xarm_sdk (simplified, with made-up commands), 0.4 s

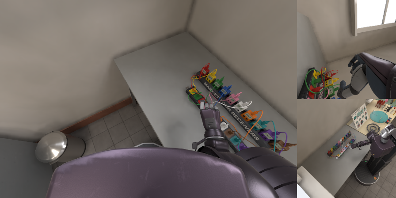R 314 -250 956, 75 -37 -55, 66 38 65, 28, tips 13 11 91, 13 67 91, 6 37 62, -9 34 56, -18 33 50. Base. Head 0 63. Camera 111 -1 1434, 46 0 -89, 0 -100 0
arm.set_servo_cartesian([313.9, -250.5, 955.6, 130.0, 32.0, 88.0])
arm.set_gripper_position(299)
arm.move_thumb(12.8, 11.1, 90.6)
arm.move_index(13.0, 67.4, 91.3)
arm.move_middle(5.6, 36.8, 62.1)
arm.move_ring(-8.6, 33.7, 55.9)
arm.move_little(-18.2, 33.1, 49.9)
base.move(0.0, 0.0, 0.0)
head.move(0.0, 63.0)

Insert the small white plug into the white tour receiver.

arm.set_servo_cartesian([287.1, -246.3, 959.2, 108.2, 34.7, 70.5])
arm.move_thumb(12.8, 11.4, 90.5)
arm.move_middle(5.6, 36.2, 61.6)
arm.move_little(-18.3, 33.1, 49.3)
base.move(0.1, -0.1, 0.0)
head.move(0.1, 62.9)
